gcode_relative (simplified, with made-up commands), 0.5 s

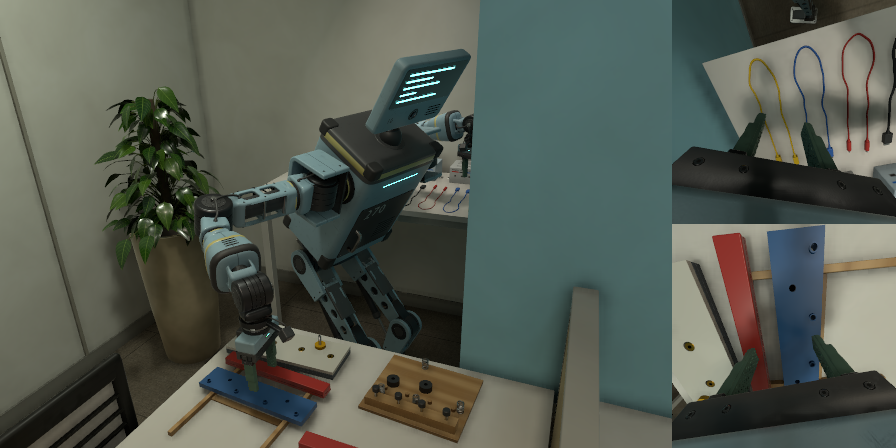R 324 -682 811, 0 1 -100, 41 -91 0, 76. L 114 521 931, -1 1 -100, -99 13 1, 50. Base. Camera 1120 -1198 1547, -67 64 -38, 71 71 -5

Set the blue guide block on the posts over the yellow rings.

T1 G91 G1 X0.7 Y-19.1 Z-2.9 A-0.3 B0.3 C-7.2 S75.6
